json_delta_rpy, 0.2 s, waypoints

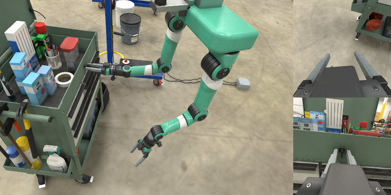R 467 -350 967, 90 -43 0, -43 -90 0, 28. L 329 200 694, 48 0 -88, 0 -100 0, 80. Base. Camera 569 762 1853, -30 -62 -72, -94 34 9

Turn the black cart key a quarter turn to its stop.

{"right": {"position": {"x": -0.5, "y": 0.3, "z": -0.6}, "rotation": {"roll": 0.0, "pitch": 0.1, "yaw": 0.0}, "grip": 0.01}, "left": {"position": {"x": 0.2, "y": 0.0, "z": 0.0}}, "base": {"forward": -0.1, "left": 0.0, "turn_left": 0.0}}
